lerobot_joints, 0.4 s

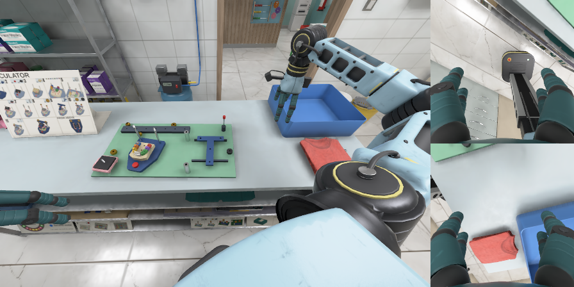R joints 67 94 -56 97 -87 101 -130, 380 -523 216, 0 0 -100, 69 -73 0, 112, tips 19 -66 131, 19 66 131, -19 66 131, -19 -66 131. L joints 125 65 -100 128 -65 98 -27, 349 215 275, 0 0 -100, 0 -100 0, 112, tips 19 66 131, 19 -66 131, -19 -66 131, -19 66 131. Torso joints 738. Base. Head -33 50. Camera 116 -45 574, 54 -35 -76, -55 -84 0
{"right_j1.pos": 66.7, "right_j2.pos": 94.2, "right_j3.pos": -55.7, "right_j4.pos": 97.1, "right_j5.pos": -87.1, "right_j6.pos": 100.7, "right_j7.pos": -129.8, "right_grip.pos": 100, "right_thumb_x.pos": 18.5, "right_thumb_y.pos": -66.2, "right_thumb_z.pos": 131.0, "right_index_x.pos": 18.6, "right_index_y.pos": 66.2, "right_index_z.pos": 130.8, "right_middle_x.pos": -18.6, "right_middle_y.pos": 66.1, "right_middle_z.pos": 130.8, "right_ring_x.pos": -18.6, "right_ring_y.pos": -66.1, "right_ring_z.pos": 130.8, "left_j1.pos": 124.6, "left_j2.pos": 64.8, "left_j3.pos": -100.3, "left_j4.pos": 127.5, "left_j5.pos": -65.5, "left_j6.pos": 97.9, "left_j7.pos": -26.9, "left_grip.pos": 100, "left_thumb_x.pos": 18.6, "left_thumb_y.pos": 66.1, "left_thumb_z.pos": 131.0, "left_index_x.pos": 18.6, "left_index_y.pos": -66.1, "left_index_z.pos": 131.0, "left_middle_x.pos": -18.6, "left_middle_y.pos": -66.1, "left_middle_z.pos": 131.0, "left_ring_x.pos": -18.6, "left_ring_y.pos": 66.1, "left_ring_z.pos": 131.0, "t1.pos": 737.5, "forward.pos": 0.0, "left.pos": 0.0, "turn_left.pos": 0.0, "pan.pos": -33.3, "tilt.pos": 49.7}

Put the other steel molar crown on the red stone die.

{"right_j1.pos": 66.8, "right_j2.pos": 94.0, "right_j3.pos": -55.6, "right_j4.pos": 97.3, "right_j5.pos": -87.3, "right_j6.pos": 100.9, "right_j7.pos": -129.4, "right_grip.pos": 100, "right_thumb_x.pos": 18.5, "right_thumb_y.pos": -66.4, "right_thumb_z.pos": 131.0, "right_index_x.pos": 18.6, "right_index_y.pos": 66.1, "right_index_z.pos": 130.8, "right_middle_x.pos": -18.6, "right_middle_y.pos": 66.1, "right_middle_z.pos": 130.9, "right_ring_x.pos": -18.6, "right_ring_y.pos": -66.1, "right_ring_z.pos": 130.9, "left_j1.pos": 124.5, "left_j2.pos": 65.2, "left_j3.pos": -100.4, "left_j4.pos": 127.4, "left_j5.pos": -65.6, "left_j6.pos": 97.9, "left_j7.pos": -27.3, "left_grip.pos": 100, "left_thumb_x.pos": 18.6, "left_thumb_y.pos": 66.1, "left_thumb_z.pos": 131.0, "left_index_x.pos": 18.6, "left_index_y.pos": -66.1, "left_index_z.pos": 131.0, "left_middle_x.pos": -18.6, "left_middle_y.pos": -66.1, "left_middle_z.pos": 131.0, "left_ring_x.pos": -18.6, "left_ring_y.pos": 66.1, "left_ring_z.pos": 131.0, "t1.pos": 737.5, "forward.pos": -52.4, "left.pos": -78.7, "turn_left.pos": 0.0, "pan.pos": -33.2, "tilt.pos": 49.7}
